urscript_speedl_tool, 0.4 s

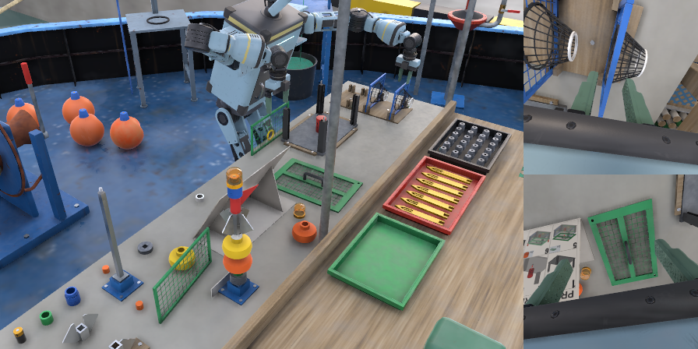R 63 951 1844, 0 100 0, 58 0 81, 110. L 734 1098 2406, -4 100 3, 81 5 -59, 34. Base. Camera 1300, 0 58 82, 100 0 0

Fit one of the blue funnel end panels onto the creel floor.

speedl(in_tool([0.000, 0.000, 0.000, 0.00, 0.00, 0.00]), a=5) # right
rq_move(0) # right
speedl(in_tool([0.000, 0.003, 0.060, 0.00, 0.00, 0.00]), a=5) # left
rq_move(176) # left
set_base([0.000, 0.000, 0.000])
